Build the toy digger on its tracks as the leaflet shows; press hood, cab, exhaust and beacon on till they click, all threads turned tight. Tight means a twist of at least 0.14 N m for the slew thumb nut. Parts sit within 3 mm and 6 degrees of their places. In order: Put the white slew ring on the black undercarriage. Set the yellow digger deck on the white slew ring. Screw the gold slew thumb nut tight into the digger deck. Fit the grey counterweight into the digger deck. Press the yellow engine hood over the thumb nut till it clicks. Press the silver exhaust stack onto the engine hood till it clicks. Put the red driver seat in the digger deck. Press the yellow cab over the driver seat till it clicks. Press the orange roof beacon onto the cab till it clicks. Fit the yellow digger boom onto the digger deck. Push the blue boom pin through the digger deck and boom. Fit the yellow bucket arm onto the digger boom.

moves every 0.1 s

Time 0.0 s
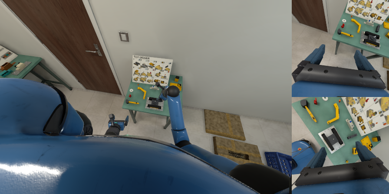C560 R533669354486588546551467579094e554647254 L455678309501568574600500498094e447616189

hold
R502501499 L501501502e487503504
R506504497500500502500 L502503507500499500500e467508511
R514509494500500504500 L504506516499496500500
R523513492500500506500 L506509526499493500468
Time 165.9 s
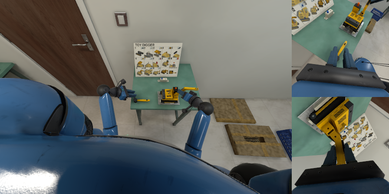C560 R567651349471552581415447504028e558650232 L482656347570565530540500408022e454650257

hold
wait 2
R501500502495499503500
R502501504491498506500
R503502505490498507500
R503503504491499507500
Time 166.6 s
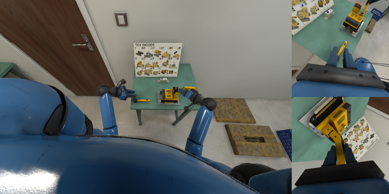C560 R568652351465558573420441509028e561650239 L481656347570565530540500408022e454650257

R502503502494500504500
R500502500
R500501500
R501500501
R501500502
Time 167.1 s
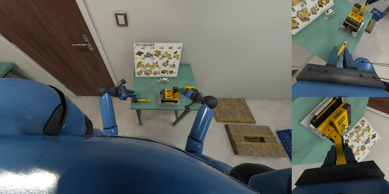C560 R568653351463560571421439511028e562649242 L482656347570565530540500408022e454650257

R501500502501500500500
R500500500504500498500
R498500497507500495500
R496500495509500493500
R496500495510500493500
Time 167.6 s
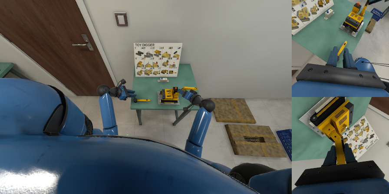C560 R567653350468554577417445504028e560650237 L482656347570565530540500408022e454650257

R498501496506500496500
R499502498502500499500
hold
R499501499
hold
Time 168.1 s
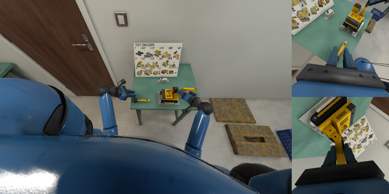C560 R567654349469552580415447502028e558650232 L481656347570565530540500408022e454650257

hold
hold
R500502500
R500504500
R500506500
R500508500
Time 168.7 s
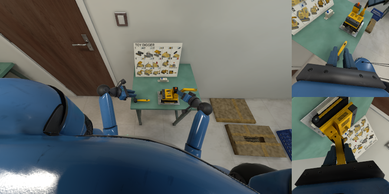C560 R567656349469552579415447502028e558650232 L482656347570565530540500408022e454650257

R500508500
R500508499
R500506499
R500505500
R500503500
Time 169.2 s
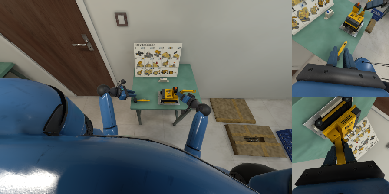C560 R567660349469552579416447502028e557650231 L482656347570565530540500408022e454650257

R500502500
hold
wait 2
R500500500500500499510
hold
R500500500500500500500
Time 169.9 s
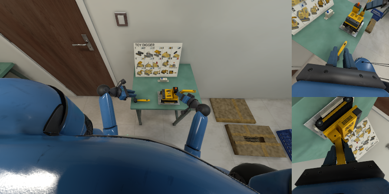C560 R567660349469552579415447502031e557650231 L482656347570565530540500408022e454650257

hold
R500499500
hold
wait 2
R502496496
R506491492
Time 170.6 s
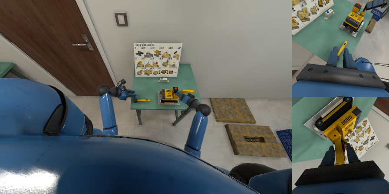C560 R567659349469552579415447502038e557650230 L482656347570565530540500408022e454650257

R510487489498502503500
R513485487496506508500 L501500501
R518487487493511515500 L504500505
R521491488490515520500 L509500510500499500513
R523496490489517523500 L519501519
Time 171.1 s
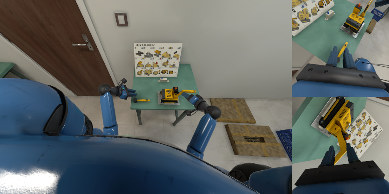C560 R575653342470554579430432521038e557650231 L484656349570565531541500409022e454650259

R524500491489519525500 L527502528500499499500
R523501492488520525500 L535501538501498498500
R522502493488520525500 L540501544501498498500
R522502494489519525500 L543501546501498498500
R521502494489520525500 L543502547502497498500
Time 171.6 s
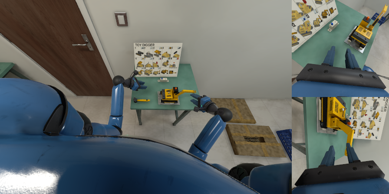C560 R588653338472557577482418555038e560650234 L503657370571563533543499410035e455649276

R520502493489520524500 L543502547502497498500
R520501493489520524500 L543501546502497497500
R520501493489520525500 L540501543
R520502493489521525500 L536503539501498498500
R521501493489521524500 L530510531501498499500
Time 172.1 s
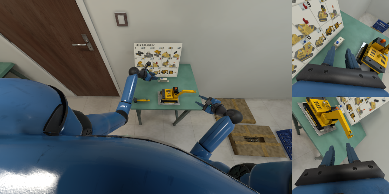C560 R599654334474561575542437565038e563650237 L526658394572559537546499411035e464642297

R522501493490521524500 L522515521
R522501492490521524500 L514515512
R522501492490520523500 L508513506
R522502493491519521500 L504508502
R521501493492517519500 L502504501
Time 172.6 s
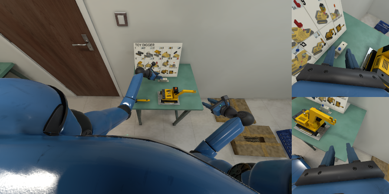C560 R612655330475563573585478548038e569649240 L534665401571559538547500412035e467639303

R517501494494513515500
R515500495495510511500
R511500496497507508500
R507500498498504504500
R503500499499502501500
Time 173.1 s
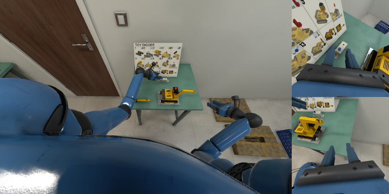C560 R619656327475564572594499533038e573648242 L534666401571559538547500412035e467639303

hold
hold
R500500500500500500500
L500501500
L504504501
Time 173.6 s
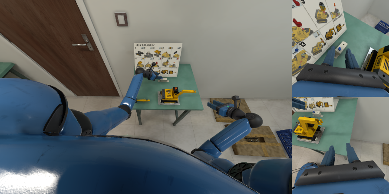C560 R619656327475564572594500533038e573648242 L534666401571559538547500412035e467639303

L508509503500499499500
L513515506
L516519508
L515518507
L511515505
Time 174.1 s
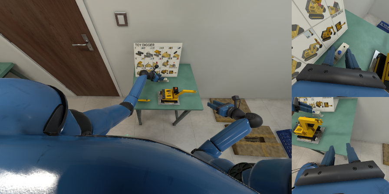C560 R619656327475564572594500533038e573648242 L541675404571558539548499412035e471636306

L508509504
L505506502
L502502501
hold
L500500500
L500500500500500501465
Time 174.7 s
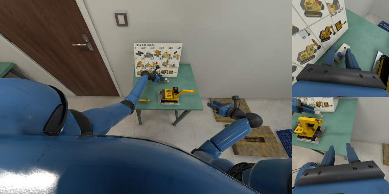C560 R619656327475564572594500533038e573648242 L543678405571558539548499412035e473634309

hold
hold
hold
hold
hold
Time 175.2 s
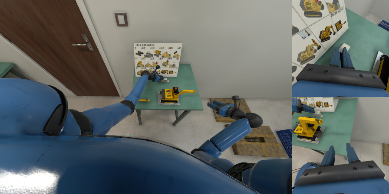C560 R619656327475564572594500533038e573648242 L543678405571559539548500412011e473634309

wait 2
L500494500
L500488500
L500482500
L500477499
L500473497502503502500
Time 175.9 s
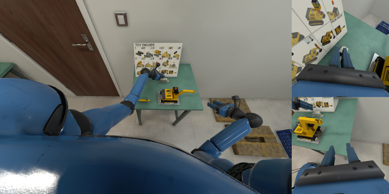C560 R619656327475564572594500533038e573648242 L543670405571559539548500412011e472634308

L501471492504506506500
L505472478508509511500
L509476463512513516500
L511482453515516518500
L512487450517518519500
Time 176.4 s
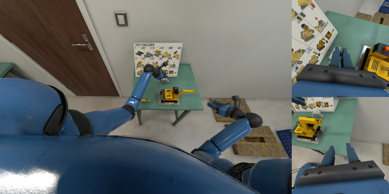C560 R619656327475564572594500533038e573648242 L546657390564568537527526407011e474638300

L512493450519518519500
L512496452521518517500
L512498454522519516500
L512499455523519515500
L513501455524519512500
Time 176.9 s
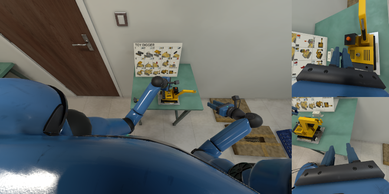C560 R619656327475564572594500533038e573648242 L553654364555570546482563425011e473645282

L513503454525519510500
L513508454526518508500
L514512454526518507500
L514518456524517505500
L512524460522515503500
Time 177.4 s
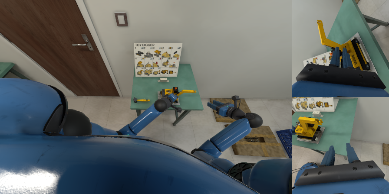C560 R619656327475564572594500533038e573648242 L560660339562554557452583473011e459650264

L510527468518513501500
L508525478514510500500
L505518495508506500500
L503511509504503500500
L501505515
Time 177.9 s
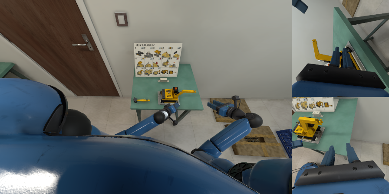C560 R619656327475564572594500533038e573648242 L564671331571541557449586501011e452650260

L500501512
L500499507
L500499504
hold
hold
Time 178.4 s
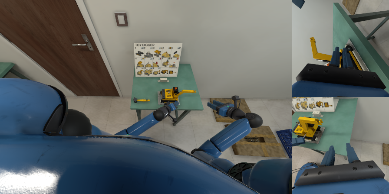C560 R619656327475564572594500533038e573648242 L564671335571541557449586501011e454650260

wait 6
L502498501500501499500
L503497503
L502498503
L501500503
L500500503
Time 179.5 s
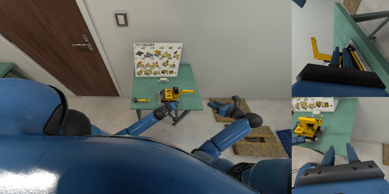C560 R619656327475564572594500533038e573648242 L565671336572541557449586502011e455650261

L500500502
L500500502
L500499502
L500499502
hold
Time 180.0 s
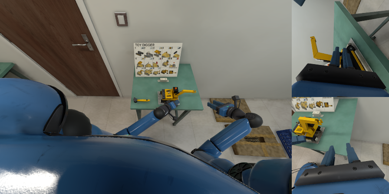C560 R619656327475564572594500533038e573648242 L565670337572541556450586502011e456650261

hold
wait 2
L500500502
L500500504500499500500
L500500504
hold
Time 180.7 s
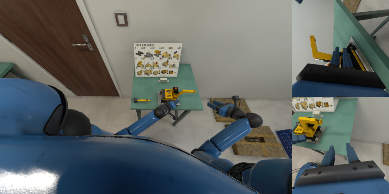C560 R619656327475564572594500533038e573648242 L565671339571541557450586501011e456650262

L500499501
L500499501
hold
hold
L500500500
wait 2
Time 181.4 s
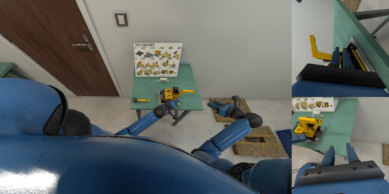C560 R619656327475564572594500533038e573648242 L565671339571541557449586501011e457650262

L500500503
L500500505
L500500506
L500500506
L500500505
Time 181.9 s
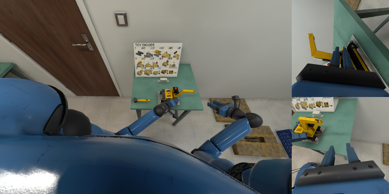C560 R619656327475564572594500533038e573648242 L565671342571541557450586501011e458650263

L500499504
L500499503
L500500503
L500500502
hold
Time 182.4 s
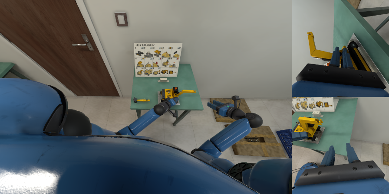C560 R619656327475564572594500533038e573648242 L565671344571541557449586501011e459650264

hold
hold
hold
L500500500500500500510
L500500500500500500507
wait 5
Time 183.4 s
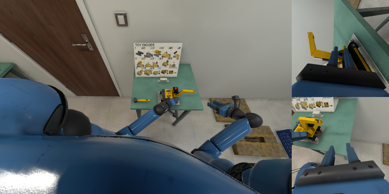C560 R619656327475564572594500533038e573648242 L565671344571541557450586501018e459650264

hold
R494499501 L497498496
R486498503 L493496490499500500500
R474498505 L486493483498498500500
R462497508 L479491480496495500500
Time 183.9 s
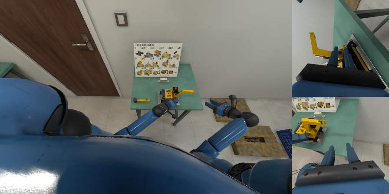C560 R613655328475564572594500533038e570649240 L562669339570542557449586499018e454650261

R450496511 L466488492491491500500
R442497512500499500500 L454486507486486499500
R439499513500493500500 L448486516482482498500
R438499513499487500500 L446487520480480497500
R438500512499482500500 L446489521479478496500
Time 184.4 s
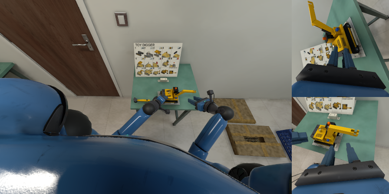C560 R582654335469565569591499542038e560650235 L538662342556557561457582463018e448650255

R439502511499478500500 L446491521478477494500
R439503510499476500500 L447491520479476491500
R439503509499474499500 L448492520479476489500
R439504509499473499500 L449493519480476487500
R440505509499473499500 L449494520481475486500
